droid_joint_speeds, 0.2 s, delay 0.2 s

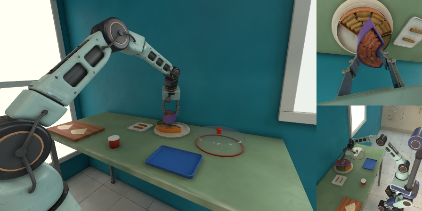R joints -5 42 -4 72 28 45 -53, 730 117 115, 36 31 -88, -64 77 1, 60. Torso joints 258. Base. Camera 21 -404 359, 73 64 -22, 65 -76 -5

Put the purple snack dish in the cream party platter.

[0.15, 0.41, 0.05, -0.72, -0.03, 0.43, -0.20, 0.60, 0.000, 0.000, 0.000, 0.00]
